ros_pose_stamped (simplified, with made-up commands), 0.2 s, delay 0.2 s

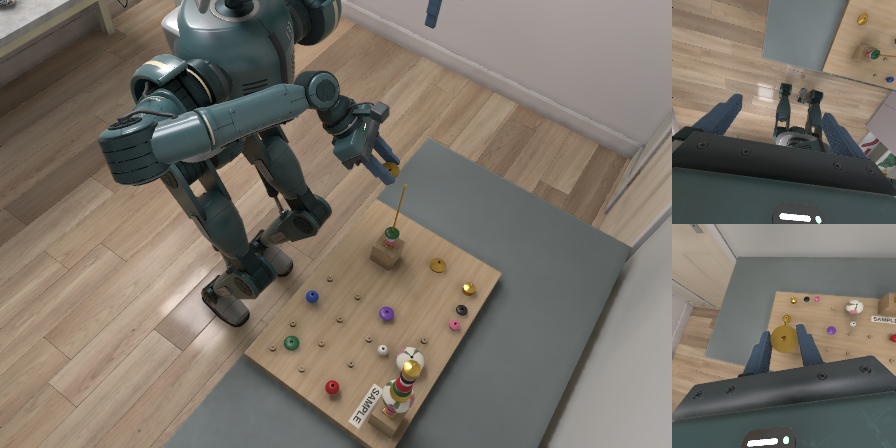R 482 -104 325, 66 25 -71, 35 -94 0, 34. L 391 214 456, 0 0 -100, 0 -100 0, 110. Base. Camera 741 -745 1118, -28 50 -82, 82 57 7
right_pose: {position: {x: 0.4821, y: -0.1040, z: 0.3246}, orientation: {x: -0.910, y: -0.165, z: -0.375, w: 0.069}}
right_gripper: {position: 0.0345}
left_pose: {position: {x: 0.3914, y: 0.2137, z: 0.4563}, orientation: {x: 1.000, y: 0.000, z: 0.000, w: 0.000}}
left_gripper: {position: 0.1100}
base: {forward: 0.0000, left: 0.0000, turn_left: 0.000}

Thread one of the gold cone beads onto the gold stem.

right_pose: {position: {x: 0.5060, y: -0.0964, z: 0.3214}, orientation: {x: -0.909, y: -0.165, z: -0.375, w: 0.070}}
right_gripper: {position: 0.0321}
left_pose: {position: {x: 0.3912, y: 0.2136, z: 0.4564}, orientation: {x: 1.000, y: 0.001, z: 0.000, w: 0.000}}
base: {forward: -0.0001, left: 0.0000, turn_left: 0.000}
